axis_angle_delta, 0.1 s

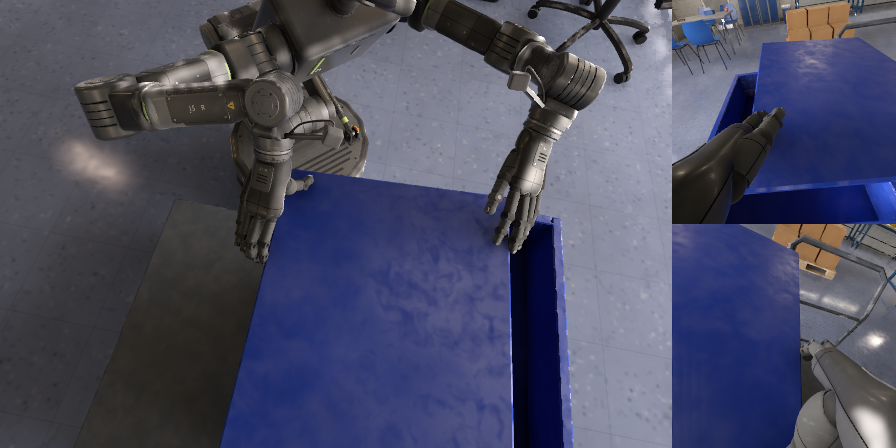R 540 -365 871, 18 22 -96, 49 -86 -10, 96, tips 15 -37 106, 15 129 107, 3 131 108, -13 131 104, -31 124 85. L 690 -67 916, -25 -39 -88, -87 50 3, 28, tips 56 -104 75, 27 -143 97, -17 -151 101, -26 -144 97, -40 -122 85. Camera 821 -521 1543, -31 30 -90, 56 82 8

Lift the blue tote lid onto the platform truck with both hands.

right position: -3.0 -3.7 0.0; rotation: -0.28 -0.44 0.86 4.1; thumb: 0.0 0.1 0.1; index: 2.3 -1.0 0.6; middle: 0.1 0.0 0.0; ring: 0.0 -0.1 0.0; little: 0.0 0.0 -0.1
left position: -4.5 -5.6 0.2; rotation: 0.03 -0.10 -0.99 5.5; gripper: 1.3; thumb: 0.0 0.0 0.0; index: 0.0 -0.1 0.0; middle: 4.3 1.4 1.3; ring: 0.5 -0.1 0.0
